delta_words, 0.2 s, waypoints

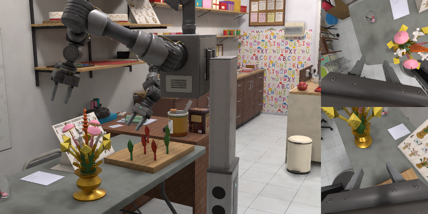R -156 485 1982, -54 78 -31, -68 -19 71, 66. L -441 271 1614, -33 94 -6, 80 31 52, 51. Base. Camera 769, 0 19 98, 100 2 0

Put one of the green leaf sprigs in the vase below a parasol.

R left 4 down 18 away 55 tipaway 3 ccw 4 tipright 7 L right 0 B500500500
